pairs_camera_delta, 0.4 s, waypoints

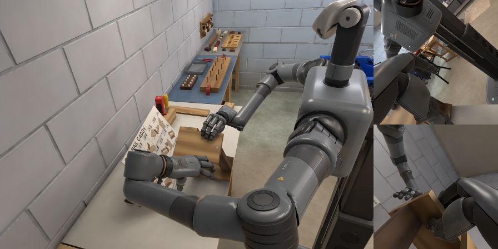R 89 53 949, -50 76 -42, -7 -52 -85, 9, tips 18 34 122, 25 60 125, 6 58 124, -13 56 120. L 29 179 783, 25 56 79, -91 41 1, 96, tips 16 10 123, 29 -103 124, 6 -103 125, -18 -103 121. Base. Camera 892, -8 -82 -57

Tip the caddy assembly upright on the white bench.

R: position x=+16 y=-41 z=+60 rotation rx=-13.9 ry=-0.6 rz=+3.1 grip=-9 thumb thumb_x=+5 thumb_y=+45 thumb_z=-27 index index_x=-3 index_y=-31 index_z=-17 middle middle_x=+0 middle_y=-16 middle_z=-8 ring ring_x=+1 ring_y=-5 ring_z=-2 | L: position x=-1 y=+0 z=+0 grip=-1 thumb thumb_x=+0 thumb_y=+0 thumb_z=+0 index index_x=+0 index_y=+0 index_z=+1 middle middle_x=+0 middle_y=+0 middle_z=+0 ring ring_x=+0 ring_y=+0 ring_z=+0 | base forward=+0 left=+0 turn_left=+0.0
